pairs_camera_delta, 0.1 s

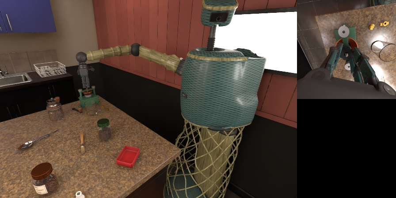R -533 -121 1363, 0 91 41, 30 39 -87, 33. Base. Camera 637, 0 -91 -41

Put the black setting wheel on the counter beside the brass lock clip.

position x=+8 y=-22 z=-18 grip=-32 | base forward=+0 left=+0 turn_left=+0.0
